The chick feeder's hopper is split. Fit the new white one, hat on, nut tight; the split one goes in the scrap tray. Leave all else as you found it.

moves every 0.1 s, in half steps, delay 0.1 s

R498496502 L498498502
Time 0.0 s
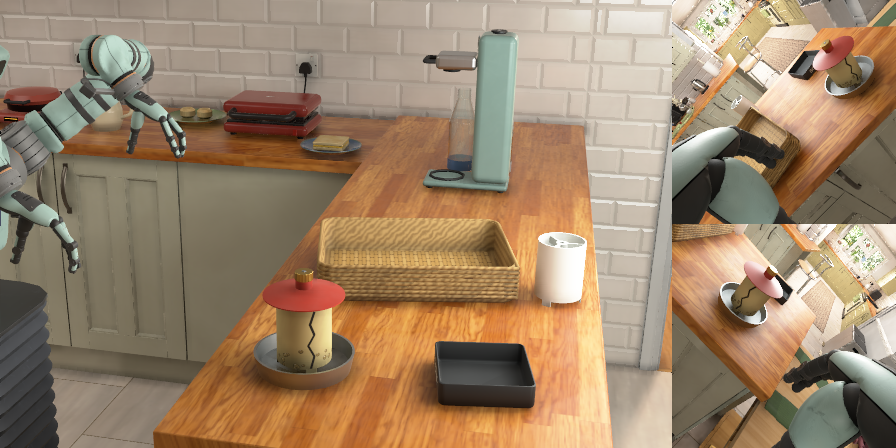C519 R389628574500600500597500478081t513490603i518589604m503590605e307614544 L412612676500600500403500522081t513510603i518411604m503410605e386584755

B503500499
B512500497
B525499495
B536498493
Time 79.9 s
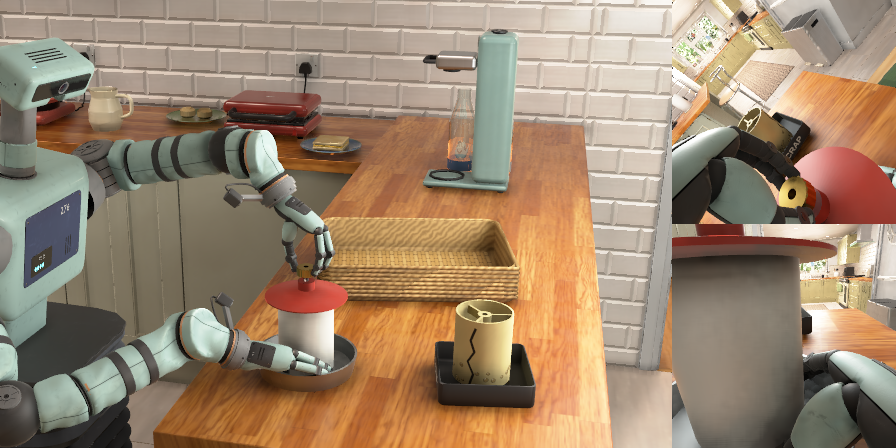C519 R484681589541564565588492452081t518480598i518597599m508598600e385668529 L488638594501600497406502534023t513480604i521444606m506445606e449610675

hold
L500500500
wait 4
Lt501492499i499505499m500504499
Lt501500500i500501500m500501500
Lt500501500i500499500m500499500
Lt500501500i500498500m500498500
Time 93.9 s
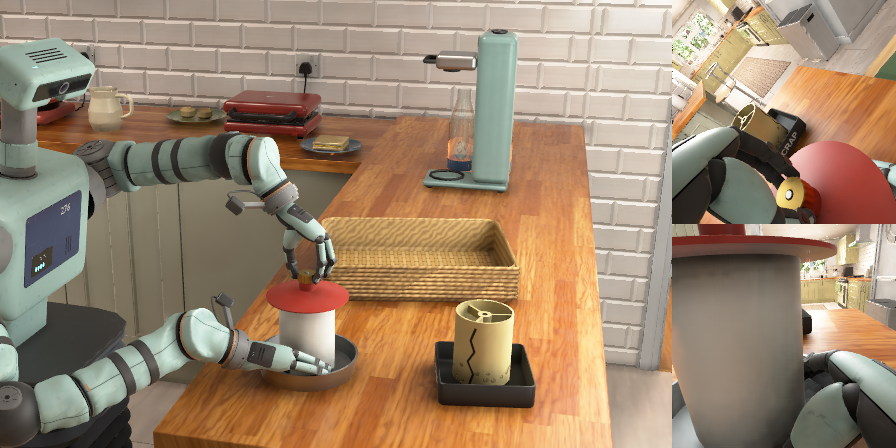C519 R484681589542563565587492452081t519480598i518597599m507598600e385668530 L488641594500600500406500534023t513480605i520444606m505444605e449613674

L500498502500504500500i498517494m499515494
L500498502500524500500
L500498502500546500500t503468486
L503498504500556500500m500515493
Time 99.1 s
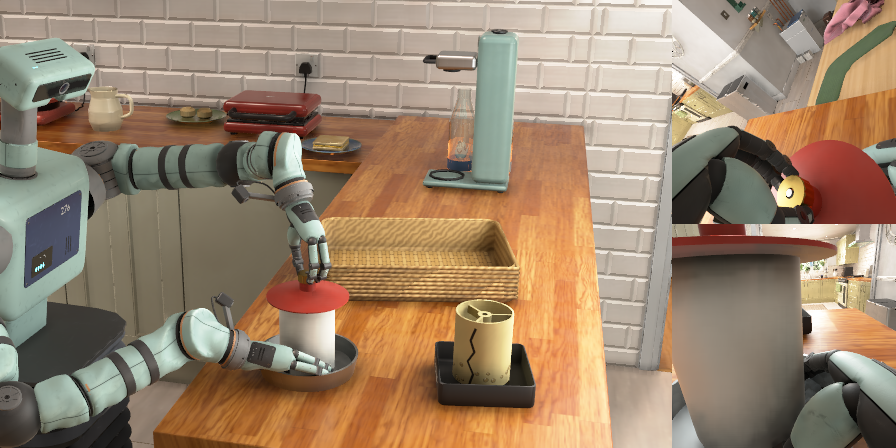C519 R484681589542563565587492452081t519481598i518597599m507599600e385668530 L488641594500600500441500581022t514479604i520444605m505445605e451619680

L498498500500552500500t499474491i498512497m500513495
L498498500500550500500t498472489i498514496m500514494
L496498499500546500500t497471488i498515495
L496498499500530500500t495471488m500514493
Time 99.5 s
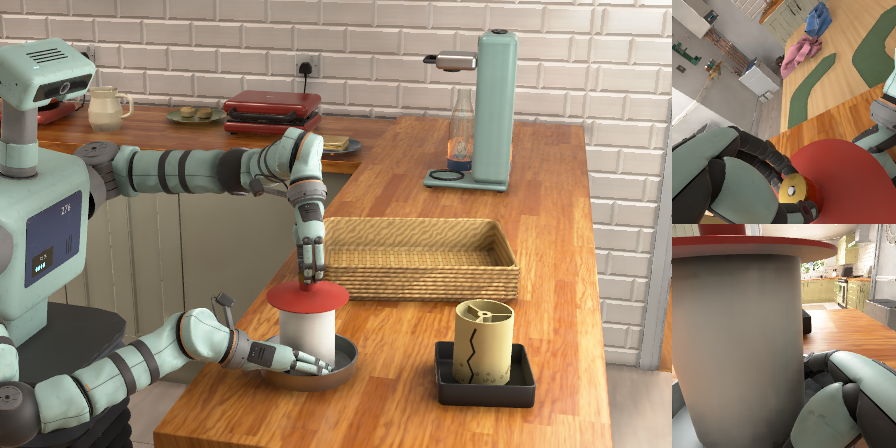C519 R484681589542564565587492452081t519480598i518597599m507598600e385668530 L488641594500600500475500597021t518478604i520443605m504446605e451622677

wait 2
Lt495478492i499512496m501511495
Lt498492498i500504499m501504499
Lt500501500i500499500m500499500
Lt500501500i500499500m500498500
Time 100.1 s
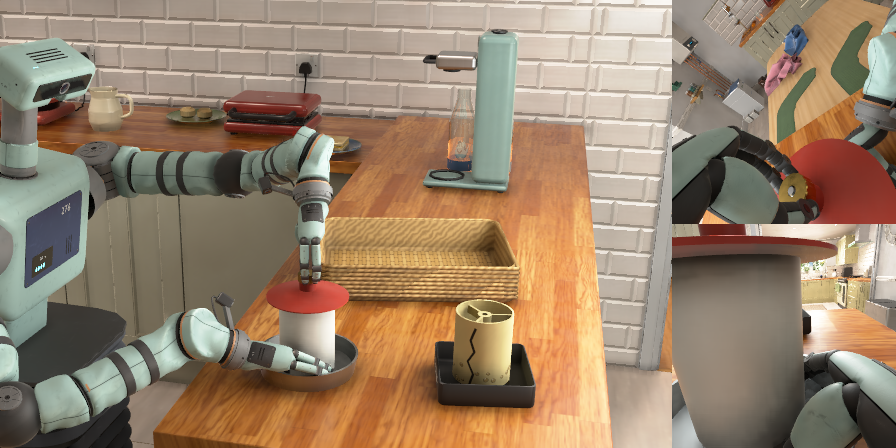C519 R484681589542564565587492452081t519480598i518597599m507599600e385668530 L488641594501600500487500599022t520479604i520443605m504446605e450622675

Lt499502500i500498500m500498500
Lt499502500i500498500m500498500
Lt498505500i500494500m500493500
Lt496507500i500493500m501491500
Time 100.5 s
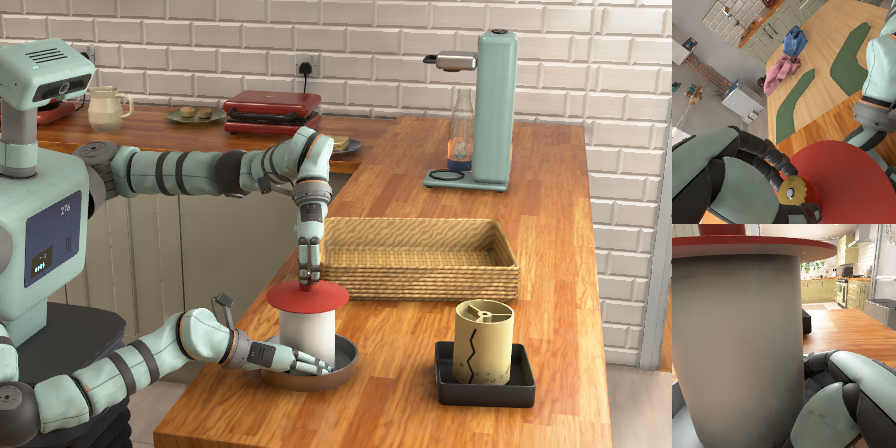C519 R484681589542563565587492452081t519481598i518597599m507599600e385668530 L488641594500600500487500599027t519482604i520440605m504443605e450622675

Lt495505500i500495500
Lm501496500
Lt497501500m501499500
hold
Lt499500500
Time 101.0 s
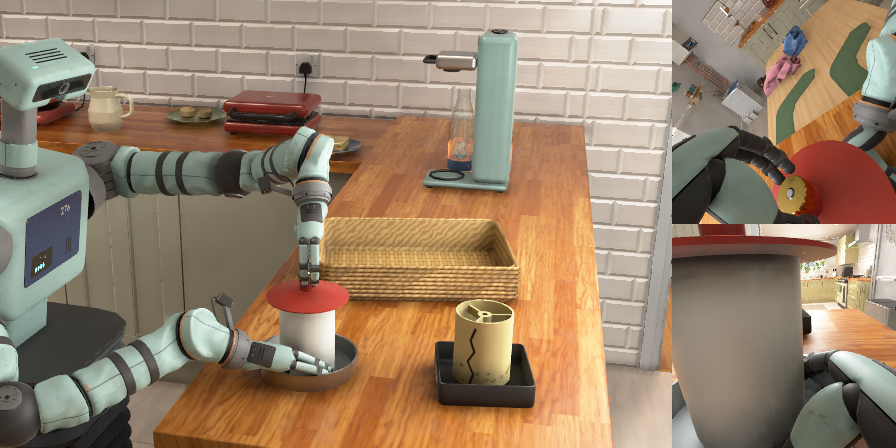C519 R484681589542563565587492452081t519481598i518597599m507599600e385668530 L488641594500600500488500599040t514487604i520435605m505434605e450622675

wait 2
R500490498m497500500e505488495 L498476502500492500500t500505500i500494500m500494500
R498472498t495498499i500502499m497501500e508478490 L499452506500486502500t500507500i500492500m500492500
R495452497t496497498i500504498m498503498e508470488 L496442523500484500500
R492442491m498503498 L491442540500482500500i500497500
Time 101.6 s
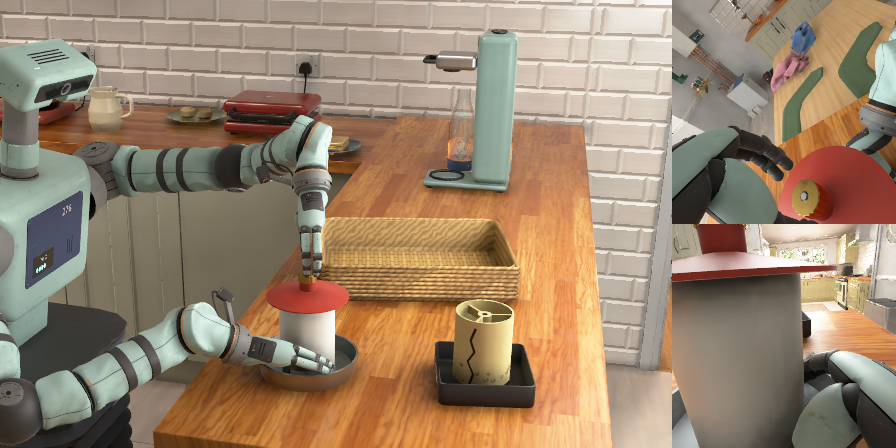C519 R484678589541564565587493452081t514479598i518598599m505599600e386666529 L488635595499600500481500598051t513492604i520429605m505429606e450619675

R482442477 L488446557500486500500
R470450457 L490454565500488500500
R464458439m500501500 L491462561500490500500
R461462432 L492470546500492502500
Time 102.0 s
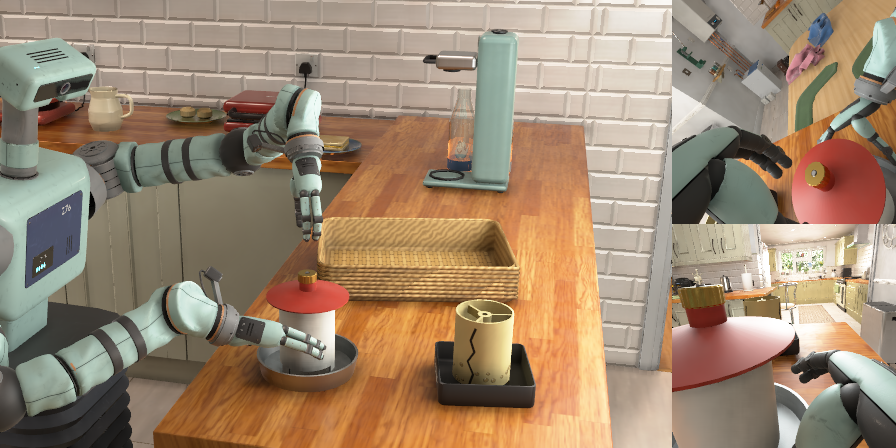C519 R480666581542564565587492452081t513478596i518601597m503601598e383658523 L487624607500600500470500595055t513494604i520427605m505427605e452614686

R464452435 L495482527
R468442445
R474440460
R483442475
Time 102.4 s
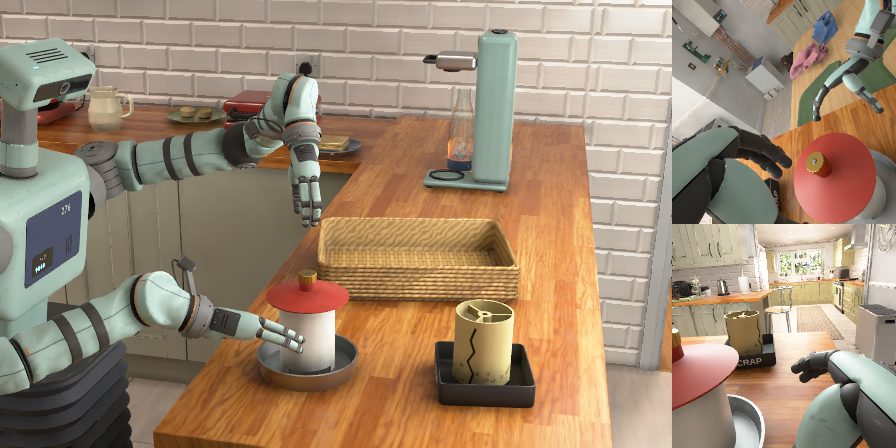C519 R472656567542563565587493452081t513478596i518601597m503602598e372647514 L486621611499600500467500595055t513494604i520427605m505427605e452612692

R492464489
hold
R498496502
L498496502
hold
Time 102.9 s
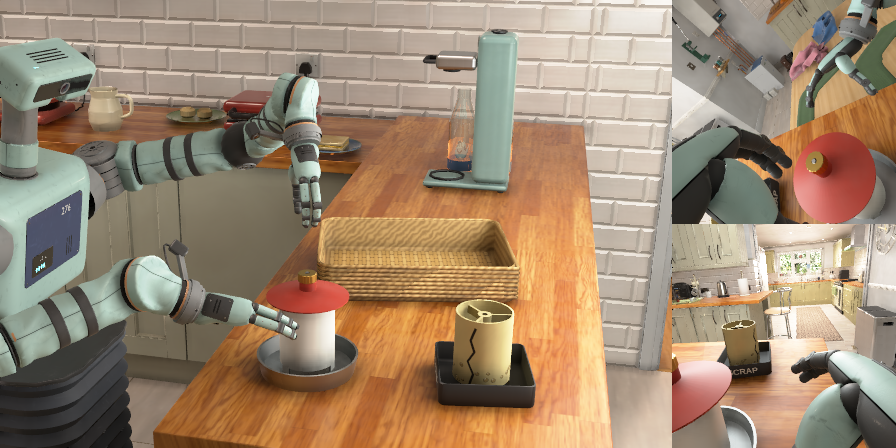C519 R471650565541564565587493452081t513478596i518601597m503602598e369640512 L486621611499600500468500595055t513494604i520427605m505427605e452612692

hold
hold
hold
R498498502
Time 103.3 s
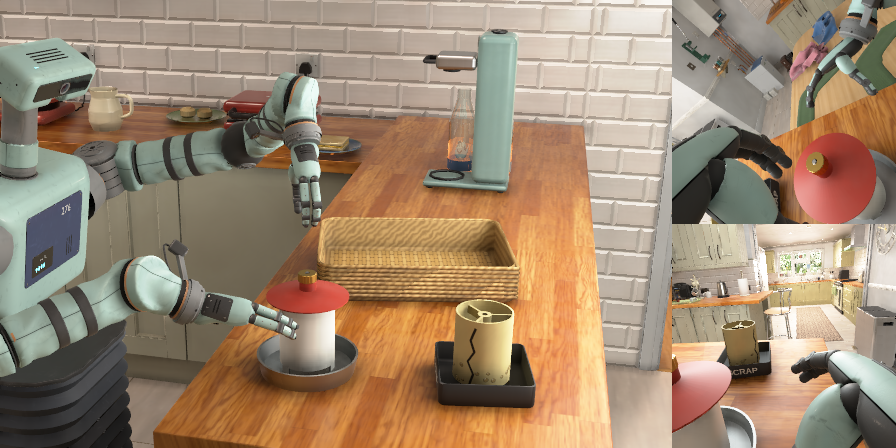C519 R471650565541564565587493452081t513478596i518601597m503602598e369640512 L486621611499600500468500595055t513494604i520427605m505427605e452612692

hold
hold
hold
hold
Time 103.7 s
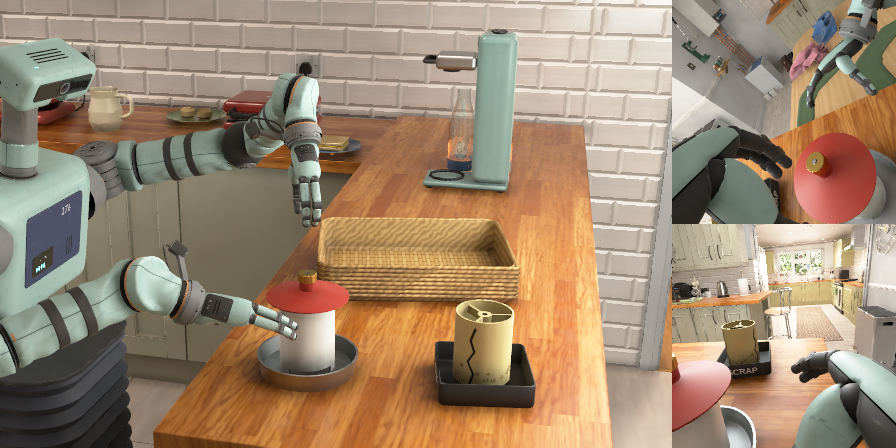C519 R471650565541564565587493452081t513478596i518601597m503602598e369640512 L486621611499600500468500595055t513494604i520427605m505427605e452612692

hold
hold
hold
hold
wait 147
done
